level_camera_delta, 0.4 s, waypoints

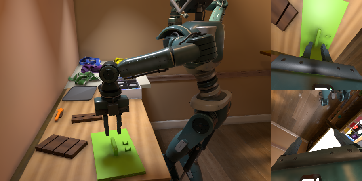R 259 172 1629, 0 100 0, -57 0 -82, 110. L -88 393 734, 0 100 0, 97 0 24, 30. Base. Camera 1332, -1 32 95, 100 2 0

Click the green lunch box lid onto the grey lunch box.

L501560501 B500500500
